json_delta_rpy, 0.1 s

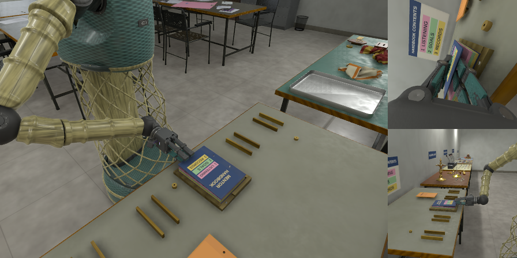R 608 -272 54, 98 -16 -11, -11 2 -99, 15. Base. Camera 963 -765 653, -43 66 -61, 84 55 0

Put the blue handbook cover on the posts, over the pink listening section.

{"arm": {"position": {"x": -4.0, "y": -1.7, "z": 0.8}, "rotation": {"roll": 0.5, "pitch": 1.9, "yaw": 0.0}, "grip": 0.13}}
